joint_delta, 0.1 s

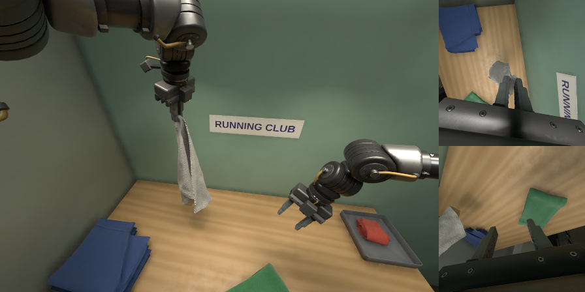R joints 103 53 -112 123 -54 8 18, 441 -237 1157, 1 40 -92, -61 -73 -33, 57. L joints 139 -2 -131 70 -75 42 29, 614 134 1450, 25 17 -95, 84 -53 12, 11. Torso joints 944. Base. Head 0 34. Camera 138 -1 1659, 82 0 -57, 0 -100 0

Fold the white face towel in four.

R456533510504566485527500 L505497501499503512552494 B500500500
